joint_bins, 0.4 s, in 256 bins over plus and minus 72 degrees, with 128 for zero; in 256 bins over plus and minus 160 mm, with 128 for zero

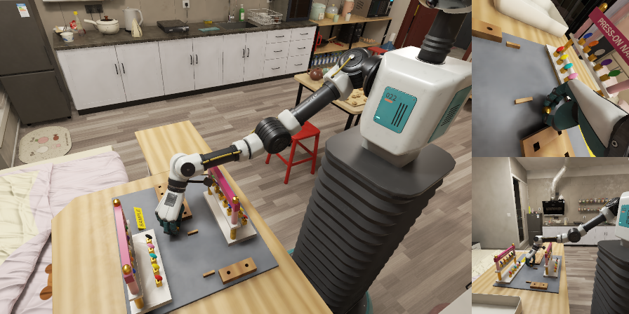R joints 46 12 41 37 -62 -54, 625 -283 25, 0 0 -100, 80 60 0, 14, tips 15 31 125, 24 60 126, 7 60 126, -10 40 66, -21 39 60. Torso joints 452. Base. Camera 814 294 801, -47 -63 -62, -82 56 5

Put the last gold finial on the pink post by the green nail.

123 129 150 125 114 139 0 128 133 126 128 124 127 127 125 127 128 128 124 129 128 125 128 128 128 128
